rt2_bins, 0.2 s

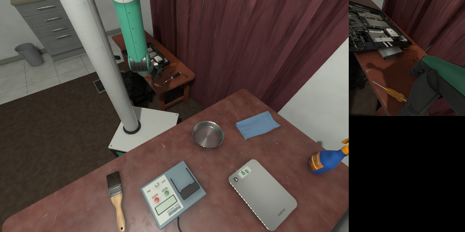R 11 392 67, -5 1 -100, 28 96 0, 84, tips 21 -14 152, 22 127 154, 8 55 93. Camera 391 -625 989, -13 58 -81, 98 21 0

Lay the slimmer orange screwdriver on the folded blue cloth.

0 127 129 126 128 128 128 109 128 135 129 128 119 129 128 128 128
